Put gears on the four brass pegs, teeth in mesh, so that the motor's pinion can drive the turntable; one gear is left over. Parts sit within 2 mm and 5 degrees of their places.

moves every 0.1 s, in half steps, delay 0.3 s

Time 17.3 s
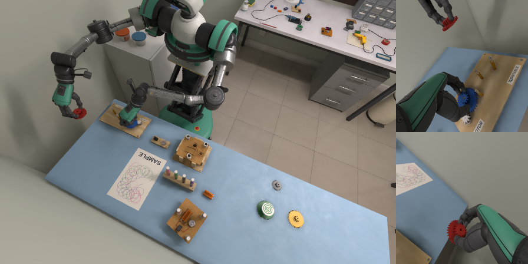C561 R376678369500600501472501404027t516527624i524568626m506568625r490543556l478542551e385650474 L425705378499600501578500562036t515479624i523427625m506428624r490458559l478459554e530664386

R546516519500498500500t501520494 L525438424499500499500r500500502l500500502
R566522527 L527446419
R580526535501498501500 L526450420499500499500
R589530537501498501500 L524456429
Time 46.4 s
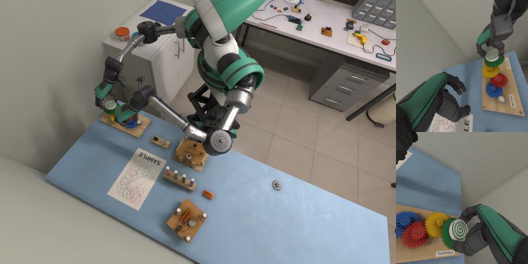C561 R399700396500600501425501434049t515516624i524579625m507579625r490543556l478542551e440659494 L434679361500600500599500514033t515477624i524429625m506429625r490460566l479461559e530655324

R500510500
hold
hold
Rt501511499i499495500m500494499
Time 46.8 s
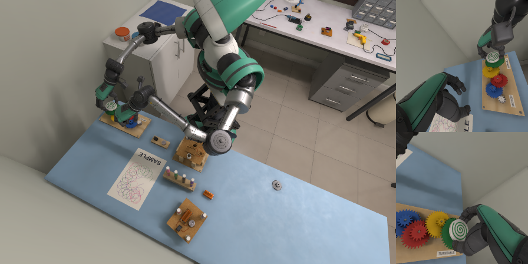C561 R399701396500600501425500434049t515516624i524579625m507579625r490543556l478542551e441660494 L434679361500600500599500514033t515477624i524429625m506429625r490460566l479461559e530655324

Rt500499500i500499500m500499500
R501500501i500501500m500501500
Rt500499500i500502500m500502500
Rt500499500i500502500m500502500
R500498500t500497500i500502500m500502500
R500484500t500493500i500506500m500506500r500499504l500499503
R503464503i500505500m500505500
R508436518t500496500i500502500r500498507l501498506
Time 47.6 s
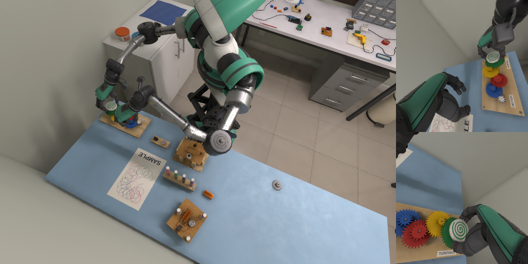C561 R399702396500600501425501434055t515513625i524583625m507582625r490543556l478542551e441660494 L434680361500600500599500514033t515477624i524429625m506429625r490460566l479461559e530655324

R514414535r500500504l500499503
R520404552497500500500r500501503l500500503
R524414559r500500502l500500502
R520436549
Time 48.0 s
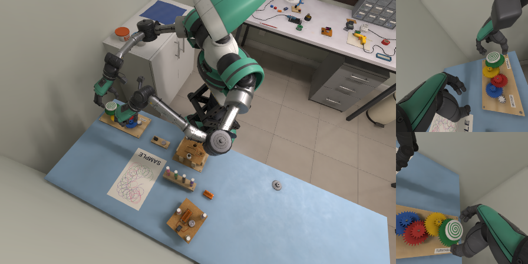C561 R400689399499600501425500434065t515507625i524587626m507587625r490541563l478540556e440655497 L434680361500600500599500514033t515477624i524429625m506429625r490460566l479461559e530655324

R512458531
R506480514r500499501l501500501
hold
Rr500499501
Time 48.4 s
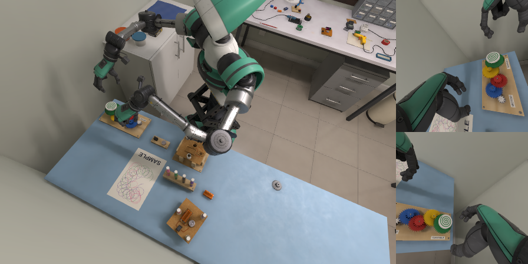C561 R404675409499600500425499434065t515507625i524587626m507587625r490541564l478540558e441650506 L434679361500600500599500514033t515477624i524429625m506429625r490460566l479461559e530655324

Rl500499501
hold
hold
hold
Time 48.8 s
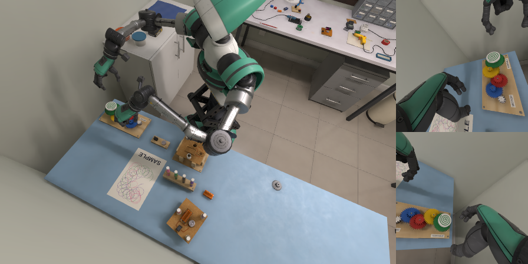C561 R404675410499600500425500434065t515507625i524587626m507587625r490540566l479540559e441650506 L434679361500600500599500514033t515477624i524429625m506429625r490460566l479461559e530655324

hold
hold
hold
hold
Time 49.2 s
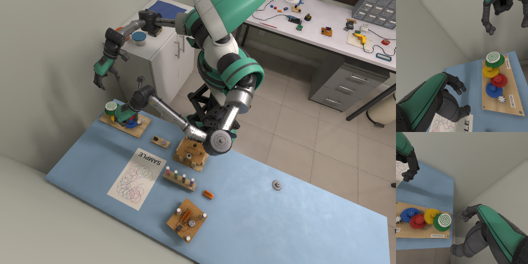C561 R404675410499600500425500434065t515507625i524587626m507587625r490540566l478539560e441650506 L434679361500600500599500514033t515477624i524429625m506429625r490460566l479461559e530655324

hold
hold
hold
hold
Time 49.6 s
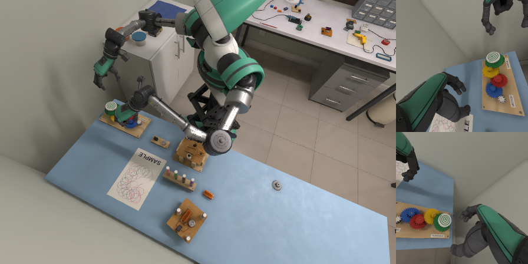C561 R404675410499600500425500434065t515507625i524587626m507587625r490540566l478539560e441650506 L434679361500600500599500514033t515477624i524429625m506429625r490460566l479461559e530655324

done
